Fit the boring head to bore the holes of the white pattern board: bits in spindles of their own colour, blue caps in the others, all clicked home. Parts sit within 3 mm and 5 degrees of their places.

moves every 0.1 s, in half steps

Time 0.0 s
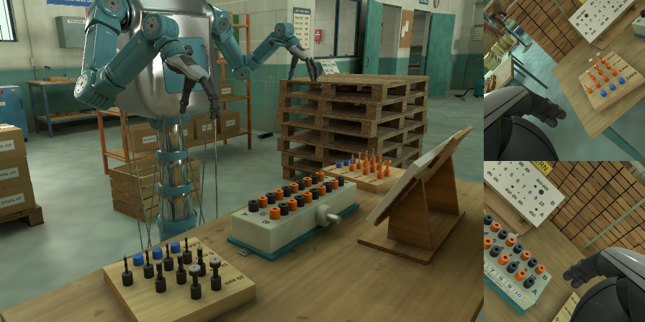C516 R468532482500600500574500433096t515488623i524605624m506606625e392522521 L558526657500600500426500567096t515512623i524395624m506394625e494516712

hold
hold
Li501500500
Li502500500m501500500
Lm502500500
hold
hold
Li501500500
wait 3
Ri501500500
Ri502500500m501500500
Rm502500500
Rm502500500
hold
Ri501500500
hold
Ri500498501 Li500502501
R499502499t500505501i500491501m500494500 L501504496t500495501i500509501m500506500
R494506497t500511501i500486501m500488500 L504508490t500489501i500514501m500512500
R491512495500502500500t500512501i500488500m500488500 L506514481t500488501i500512500m500512500
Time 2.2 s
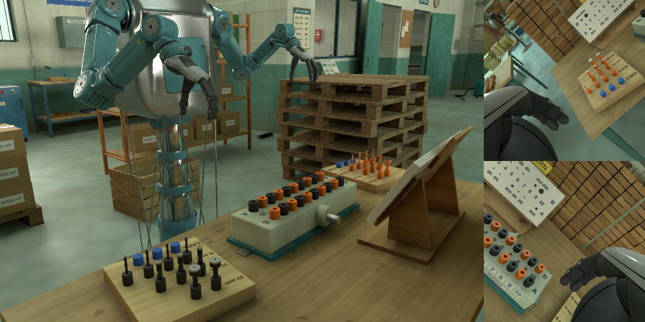C516 R467533482500600500574500433089t515493624i524596626m506600625e392522521 L558527656500600500426500567089t515507624i524404626m506400625e495516712

R488516495500504500500t500513500i500490500m500488500 L510522471500502500500t500487500i500510500m500512500
R484520491500506500500t500512500i500489500m500488500 L512530463t500488500i500511500m500512500
R481524488500508500500t500512500i500489500m500488500 L515534457500504500500t500488500i500511500m500512500
R477530487500510500500t500512500i500489500m500488500 L516536453t500488500i500511500m501512500
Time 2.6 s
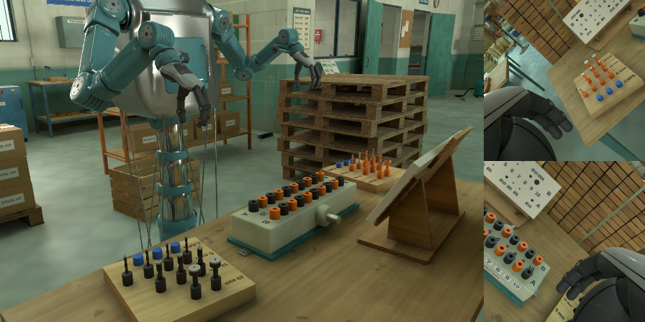C516 R463538480500600500570500429056t515511624i524580626m506583625e389524523 L561533648500600500427499569055t515489624i524420626m506418625e498517710

R474532487500510500500t500511500i500488500m500488500 L518538451500504500500t500489500i500512500m501512500
R474534487500512500500t500510500i500493500m500488500 L516538450499504499500t500490500i500506500m500512500
R472536486500514500500t500509500i500494500m500495500 L516538450499504499500t500491500i500506500m500505500
R472536486500514500500t500503500m500495500 L518540451500506500500t500497500m500504500
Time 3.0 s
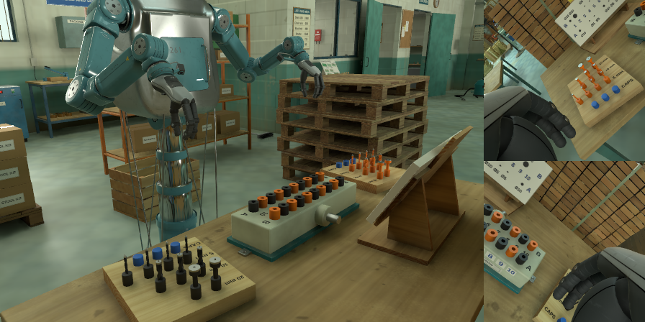C516 R458545477500600500564500423033t515523625i524570626m506571625e384526526 L565542637500600500429500571033t515477625i524430626m507429625e502519705

R472534486500514500500t500503500 L518540451500506500500t500497500
R474534487500514500500t500503499i500497499m500497499 L518538451499504499500t500497499i500503499m500504499
R475532486500512500500t501511497i500494498m500494498 L516538450499504499500t501489497i499506498m500506498
R478530488500510500500t500501500i501500500m501500500 L516538450500504500500t500499500i500500499m499500500
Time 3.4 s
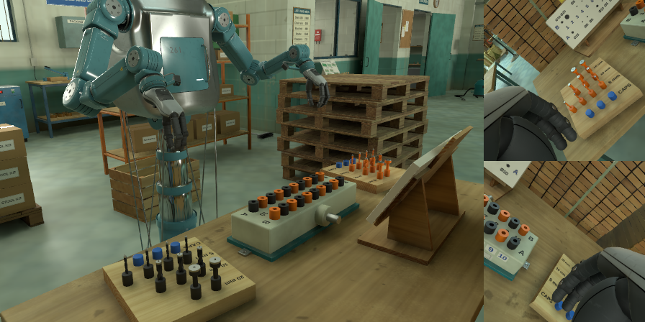C516 R452552474500600501556500417021t516529623i524565624m506565624e380528529 L568550627500600500432500573021t516471623i523435624m507434624e507521698

R480526490499508501500i500502501m500502501 L516536453500504500500i500498501m500498501
R484522491499506501500i500503501m500503501 L515530460
R485518492500504500500 L511526467
R488514495 L509520476499502499500
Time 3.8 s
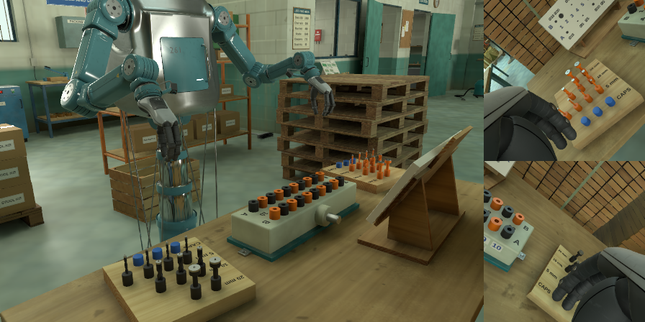C516 R449557472500600500553500415028t515526624i524568626m506568625e378529531 L571556618500600500433500574028t515474624i524432626m507432625e510524690

R493510496500502500500 L505514483
R496506499 L502508491
L501502496
R500500500
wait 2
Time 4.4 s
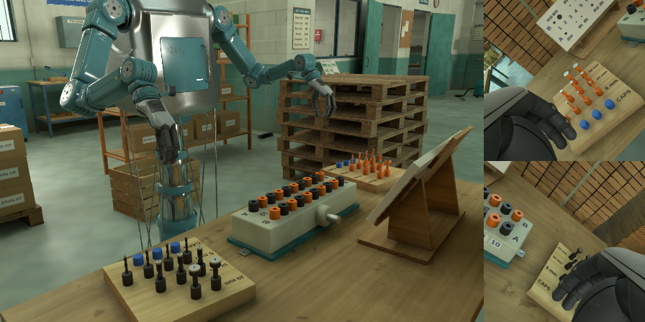C516 R448558472500600500552500415028t515526624i524568626m506568625e377529532 L572558616500600500434500575028t515474624i524432626m507432625e510524688

B504497500
B513491500
B526482500
B537475500
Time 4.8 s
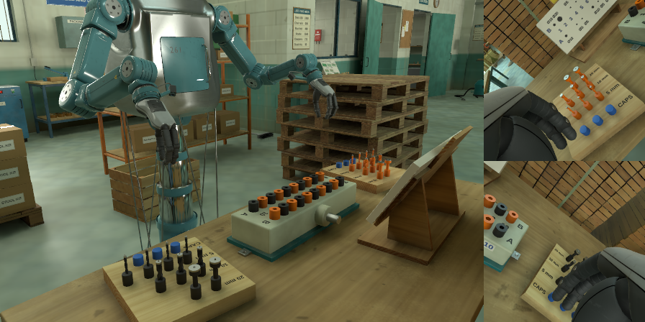C516 R449557466500600500552500415028t515526624i524568626m506568625e378529525 L573557611500600499434501575028t515474624i524432626m507432625e511524681

B544470499
B545469499
B543470500
B537475500
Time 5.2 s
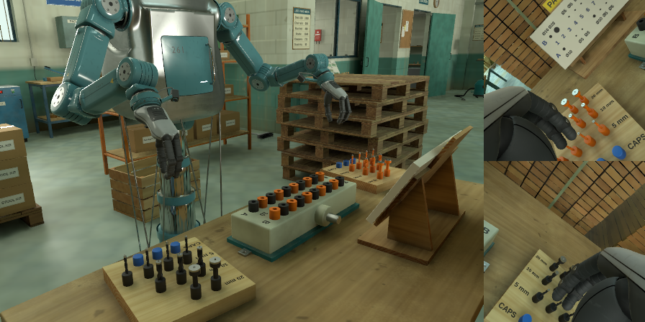C516 R455558442500600500552500415028t515526624i524568626m506568625e384529502 L579558587500600500434500575028t515474624i524432626m507432625e517524658

B527482500
B514490500
hold
hold
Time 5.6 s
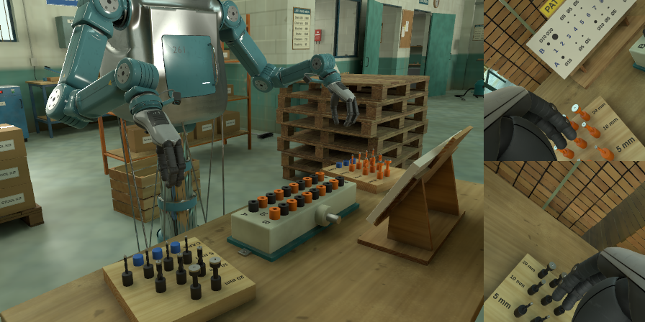C516 R457558433500600500552500415028t515526624i524568626m506568625e386529493 L581558577500600500434500575028t515474624i524432626m507432625e519524649

hold
hold
hold
L500500500
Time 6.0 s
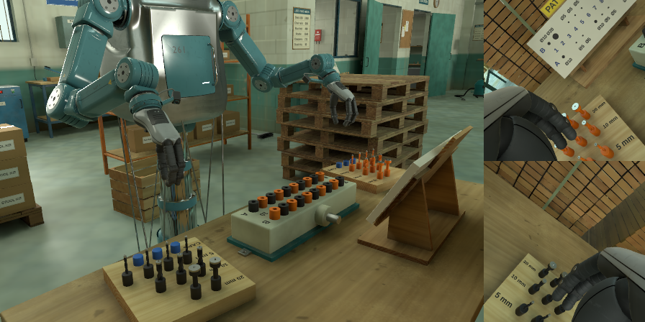C516 R457558434500600500552500415028t515526624i524568626m506568625e386529493 L581558578500600500434500575028t515474624i524432626m507432625e519524649

hold
hold
hold
hold
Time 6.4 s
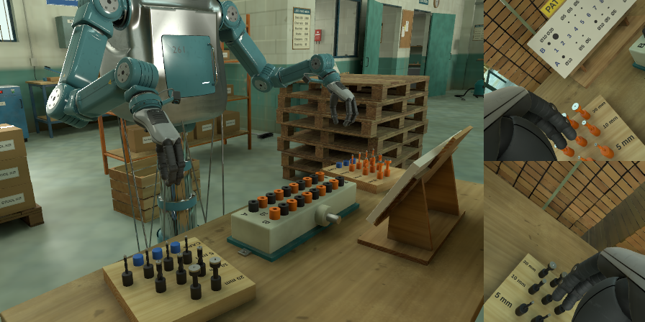C516 R457558434500600500552500415028t515526624i524568626m506568625e386529493 L581558578500600500434500575028t515474624i524432626m507432625e519524649

hold
R500498500e500506497 L500498500e503506500
Re501512493 Le504512501
Re501516493 Le507514501
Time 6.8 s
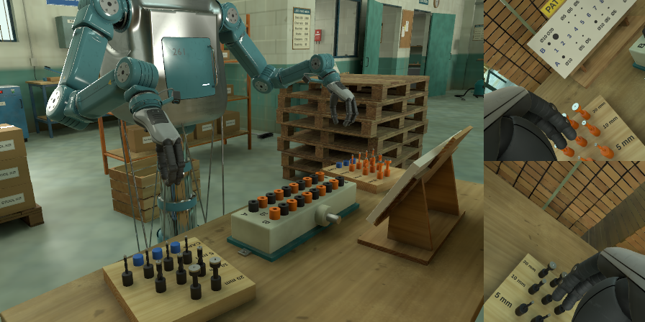C516 R457558434500600500552500415028t515526624i524568626m506568625e386530493 L581558578500600500434500575028t515474624i524432626m507432625e520526649

Re502518491 Le509514502
Re502520491 Le509518502
Re502522489 Le510522501
R500498500e504526487 L500498500e513524501
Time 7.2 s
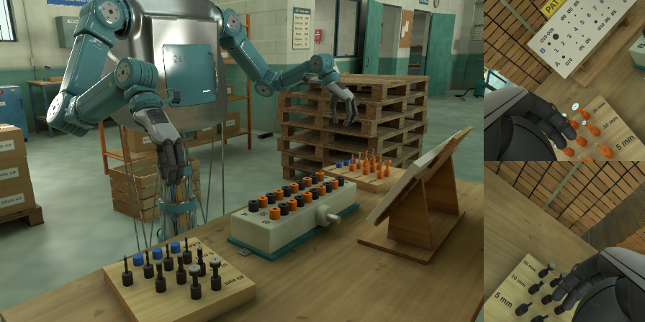C516 R457558434500600500552500415028t515526624i524568626m506568625e386535491 L581557578500600500434500575028t515474624i524432626m507432625e521529650

Re506528484 Le516526501
Re506530481 Le516526501
Re506530481 Le518528501
Re509532481 Le520530499
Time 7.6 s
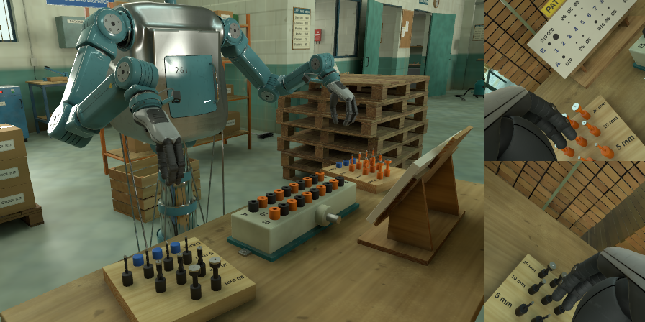C516 R457557434500600500552500415028t515526624i524568626m506568625e387541487 L581557578500600500434500575028t515474624i524432626m507432625e525535650

Re510532480 Le520530499
Re512532478 Le521530498
Re510532477 Le521530498
Re513530477 Le522528496
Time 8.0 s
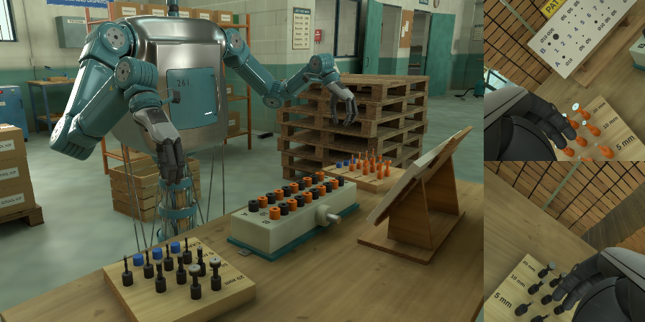C516 R457557434500600500552500415028t515526624i524568626m506568625e390548483 L581557578500600500434500575028t515474624i524432626m507432625e529541649

Re513530477 Le521528495
Re513528477 Le521528495
Re514528475 Le522526496
Re516528477 Le524526495
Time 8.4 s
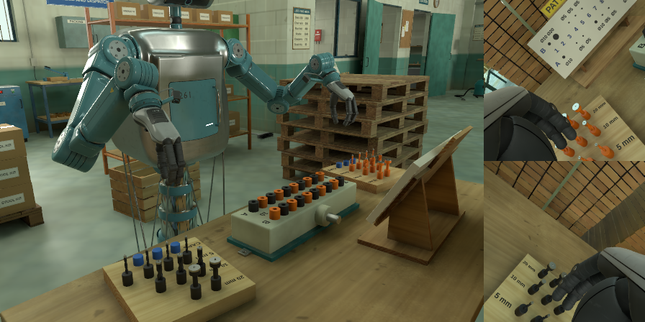C516 R457557434500600500552500415028t515526624i524568626m506568625e392554478 L581557578500600500434500575028t515474624i524432626m507432625e533547649

Re517528475 Le522526493
Re517526475 Le522524493
Re517524475 Le522524493
Re517524475 Le524522492
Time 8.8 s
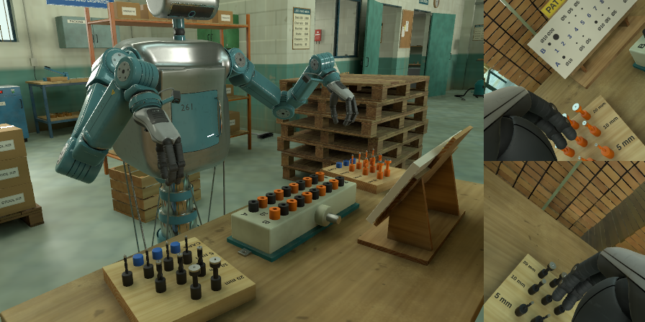C516 R457557434500600500552500415028t515526624i524568626m506568625e396560473 L581557578500600500434500575028t515474624i524432626m507432625e538553647

Re519524474 Le524522492
R499502499e516520477 L500502500e522520493
Re508512480 Le517516494
Re496502480 Le513510495
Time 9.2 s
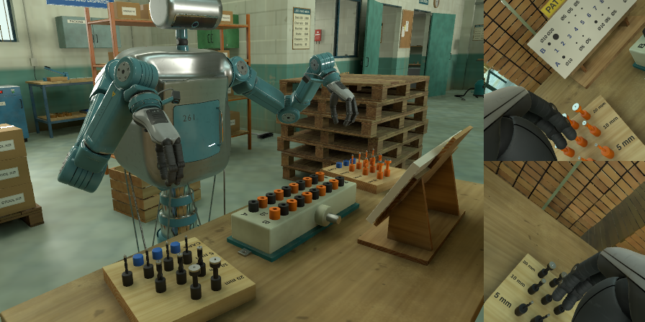C516 R457557434500600500552500415028t515526624i524568626m506568625e399564468 L581557578500600500434500575028t515474624i524432626m507432625e543557645

Re491498483 Le508508497
L500502500
R501502499e494498492 Le504506498
Re494498492
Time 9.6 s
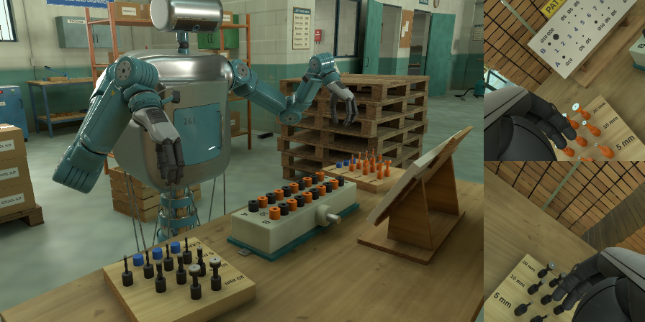C516 R457557434500600500552500415028t515526624i524568626m506568625e397563465 L581557578500600500434500575028t515474624i524432626m507432625e544558645

hold
hold
hold
hold
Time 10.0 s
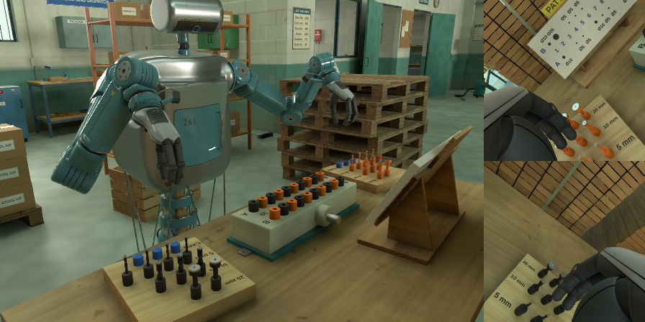C516 R457557434500600500552500415028t515526624i524568626m506568625e397563465 L581557578500600500434500575028t515474624i524432626m507432625e545558645

L501508499
L503538500e483504525
L504570501e469514537
L503584503
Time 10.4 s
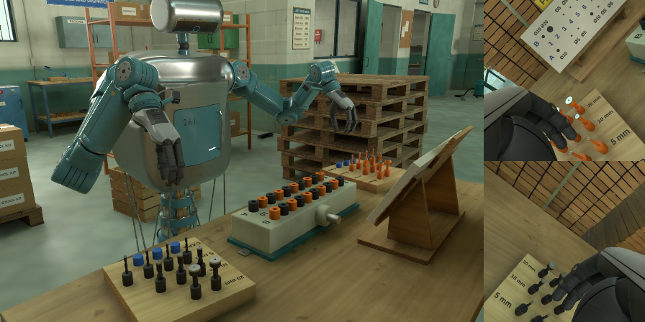C516 R457558434500600500552500415028t515526624i524568626m506568625e397563465 L581567578500600500434500575028t515474624i524432626m507432625e541559649

L501586501
R500500500 L501586501
L500586500
L500582500
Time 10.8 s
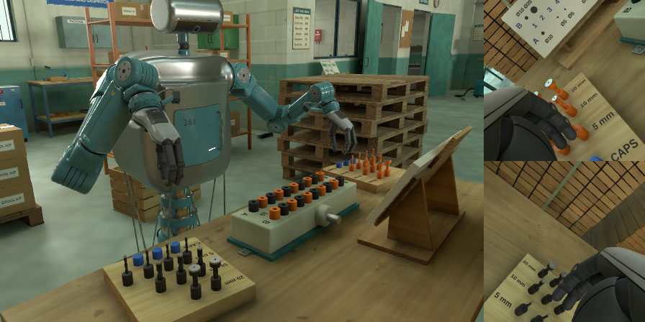C516 R457558434500600500552500415028t515526624i524568626m506568625e397563465 L582585578500600500434500575028t515474624i524432626m507432625e533567652

L500574500
L500556500
L500538500
L500520500
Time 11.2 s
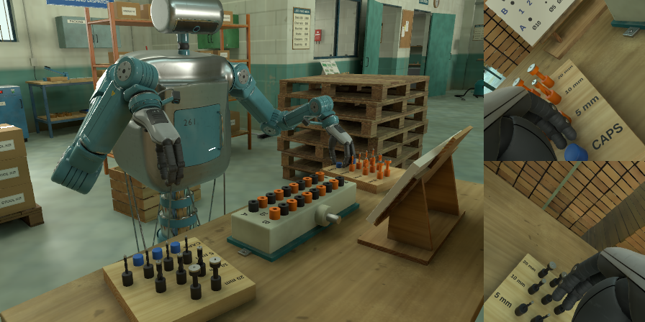C516 R457558434500600500552500415028t515526624i524568626m506568625e397563465 L582596578500600500434500575028t515474624i524432626m507432625e527571652

hold
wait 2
Lt500495500i500506500m500505500
L499498499
Lt500495500i500506500m500505500
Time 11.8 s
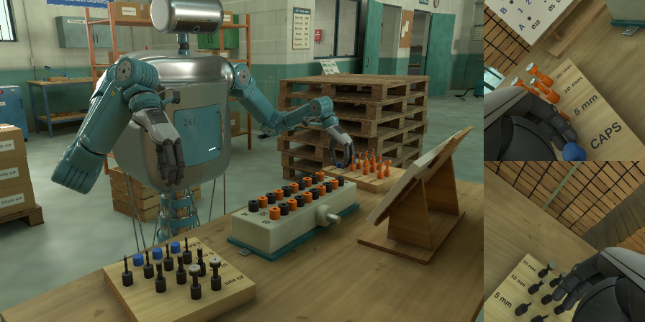C516 R457558434500600500552500415028t515526624i524568626m506568625e397563465 L582596578500600500434500575021t515471624i524436626m507435625e527572652

Lt500499500i500502500m500501500
Lt501494499i500503499m500502499
Lt501488496i499505497m500505497
Lt502483494i499507497m499507497
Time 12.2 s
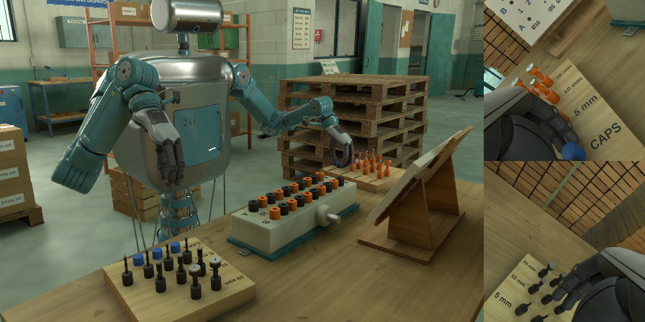C516 R457558434500600500552500415028t515526624i524568626m506568625e397563465 L581596578500600500434500575015t515469624i524439625m507439624e527572652

L501500499
Lt502484495i499509498m500505498
hold
R500502500 L501496499
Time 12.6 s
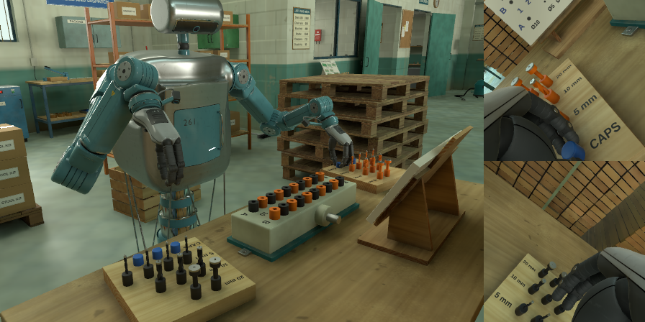C516 R457558434500600500552500415028t515526624i524568626m506568625e397563465 L581596578500600500434500575013t515468624i524440625m506441623e527572652

R503508500 L501484499
R503518500e480500504 L501468496
R501530499e466496504 L492460485
R500540500e458496508 L482458470
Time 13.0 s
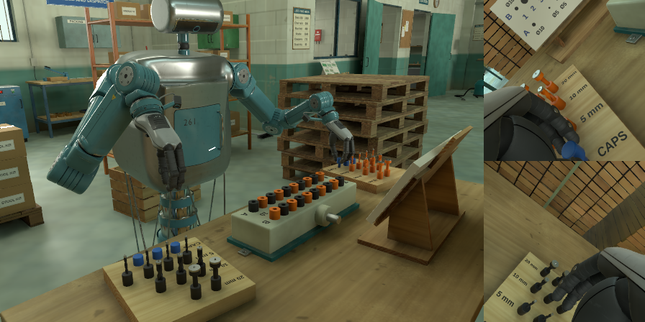C516 R457561434500600500552500415028t515526624i524568626m506568625e394563465 L581590577500600500434500575013t515468624i524440625m507440624e530570651

R501550501e451494509 L468460446
R501556501e448490510 L458458427
R501554499e461498513 L449462416
R501548499e477510517 L446466413
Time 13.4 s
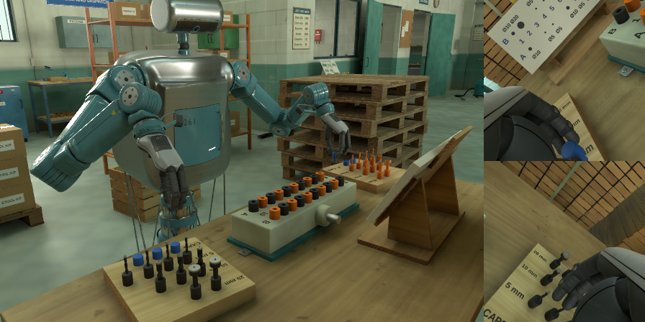C516 R457572434500600500552500415028t515526624i524568626m506568625e384562467 L573582563500600500434500575013t515468624i524440625m507440624e537570640

R501540501 L446472411
R501530501 L446476411
R500522500 L445480409
R500516500 L445482409
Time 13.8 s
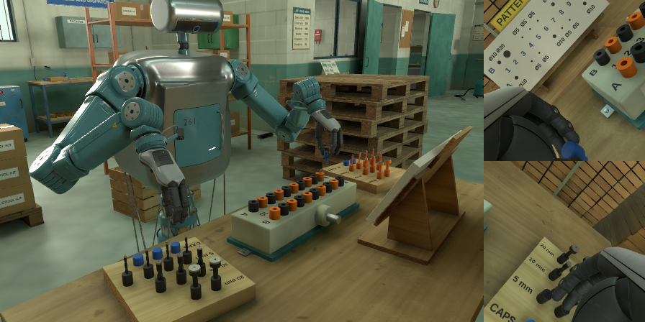C516 R458579434500600500552500415028t515526624i524568626m506568625e382565470 L563577546500600500434500575013t515468624i524440625m507440624e541572620

R500508500 L446484408
L448486409499498501500
L445488409
L445490409
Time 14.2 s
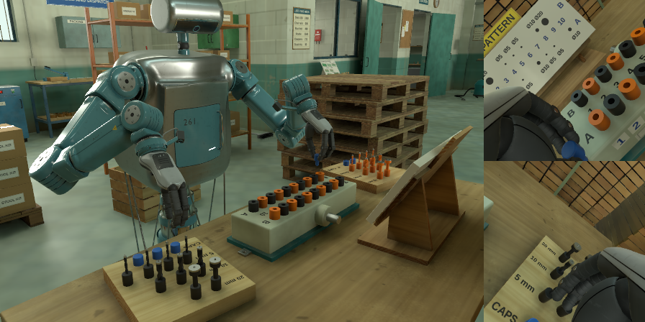C516 R458580434500600500552500415028t515526624i524568626m506568625e382565471 L550574524500600500433500574013t515468624i524440625m507440624e540571599

L445490409
L445490409e490468418
L445492409e505450429
L446496411e510440436
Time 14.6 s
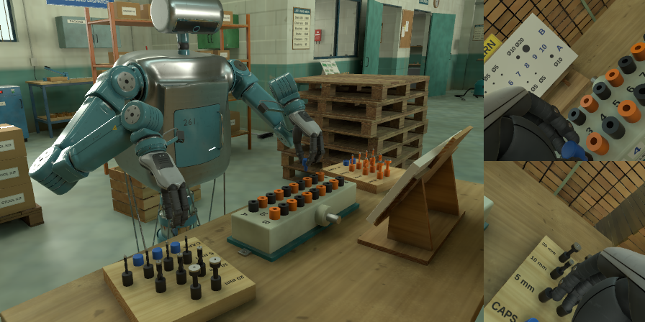C516 R458580434500600500552500415028t515526624i524568626m506568625e382565471 L538572505500600500433500574013t515468624i524440625m507440624e538565581

L451500420e504442442
L459504433500500500500e501452452
L472508453e497468468
L483510471e496484483
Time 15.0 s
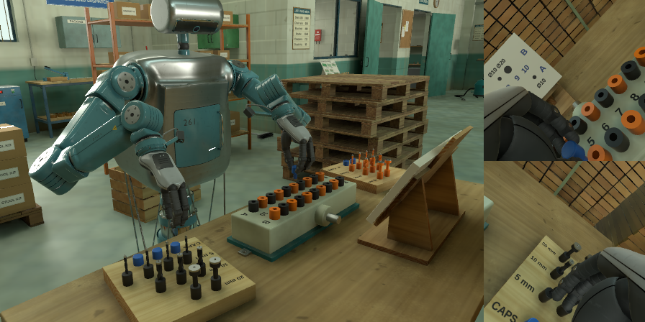C516 R458580434500600500552500415028t515526624i524568626m506568625e382565471 L529572491500600501433500574013t515468624i524440625m507440624e538554570

L492508488e498494496
hold
hold
hold
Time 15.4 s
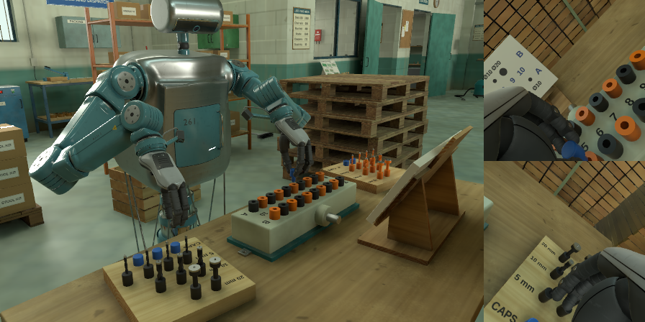C516 R458580434500600500552500415028t515526624i524568626m506568625e382565471 L528573489500600500433500574013t515468624i524440625m507440624e537553570

R499522499 L501504501493500499500t503482494i497511496m499506498
R500544497 L500508503487500499500t504475490i497514494m499509496
R501556499 L499512504490500499500t504474490i497515494m499510496
R501558499 L499514501t504473490i497516494m500511496
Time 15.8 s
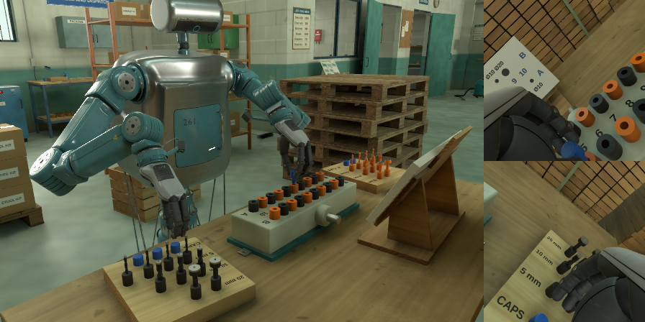C516 R458588433500600500552500415028t515526624i524568626m506568625e380567473 L528575489501600494433505574012t515467624i524440625m506441624e538556573

R500550500 L500514500
R499536501 L500514500t504473489
R500520500 Lt504474489m499511494
hold
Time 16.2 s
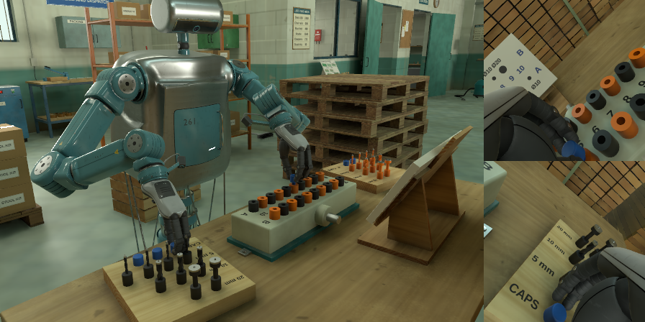C516 R457596433500600500552500415028t515526624i524568626m506568625e379570477 L528577489501600494433505574012t515467624i523439625m507441624e538557573

hold
R500498500500502500500
hold
hold
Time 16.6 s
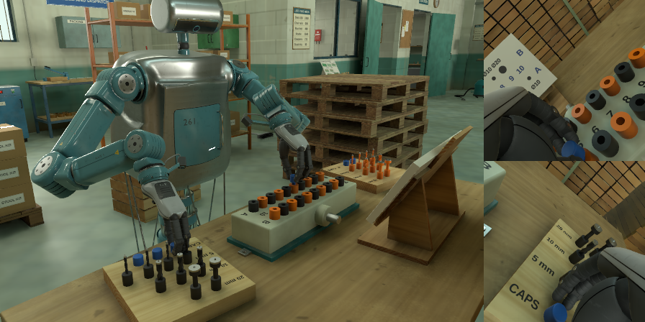C516 R458596433500600500551500414028t515526624i524568626m506568625e379570477 L528577489501600494433505574012t515467624i523439625m506441624e538557573

Rt500503500i500497500m500497500 L500510500t504473488i497517493m499512494
Rt500505500i500494500m500495500 L500520500
Rt500505500m500495500 L500524500t504472488i498518493
Rt500505500i500496500m500495500 L500522500
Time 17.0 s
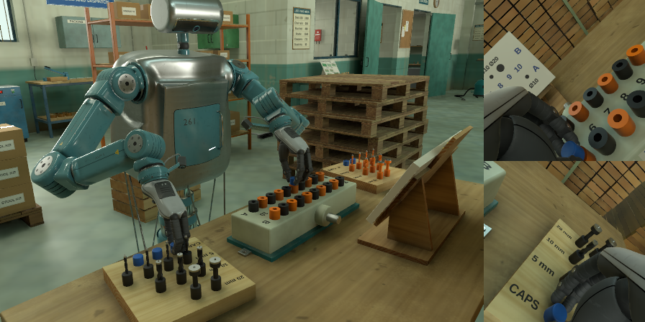C516 R457595433500600500551500414019t515530624i524563626m506564625e379570477 L528579489501600493433506574011t516467624i523440625m505442623e537559574

Rt501507498i499496499m500497499 L500530500
Rt501517495i499491497m500492497 L500536500
Rt502521492i498489496m499490495 L500536500t503470487i496515494
Rt501517494i498491497m499491496
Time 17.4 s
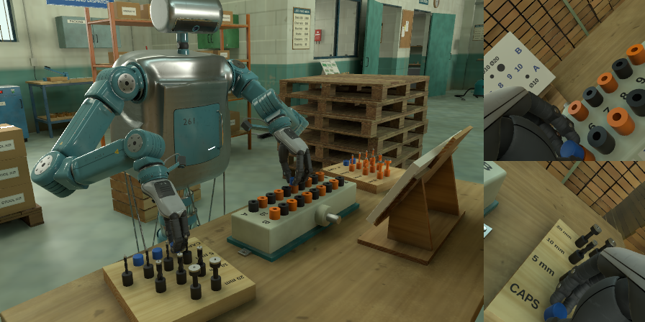C516 R457595434500600500551500414012t515534624i524561625m506562625e379570477 L528580489501600492433507574011t515467624i525441625m505442623e537559575

Ri498491497 L501522499
Rt501514495m500492497 L501510499
Rt501513496i499492498 L501502499
Rt501513496m500493498 L501496499
